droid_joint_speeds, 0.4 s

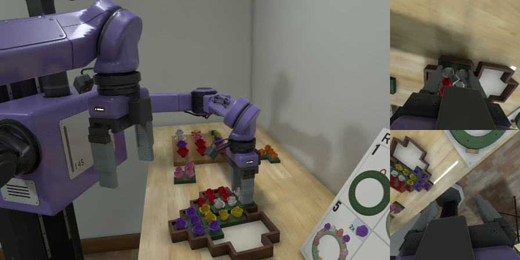R joints 154 57 59 119 -9 -120 102, 369 -216 1009, 0 0 -100, -10 -99 0, 94. L joints 86 31 97 94 -53 -117 134, 509 83 808, 0 0 -100, 53 -85 0, 59. Torso joints 587. Base. Camera 617 -607 1208, -30 90 -30, 95 30 -5

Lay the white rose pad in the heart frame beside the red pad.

[0.00, 0.00, 0.00, 0.00, 0.00, 0.00, 0.00, 0.00, -0.03, 0.01, -0.02, 0.00, -0.05, 0.04, -0.03, 0.42, 0.000, 0.000, 0.000, 0.000]
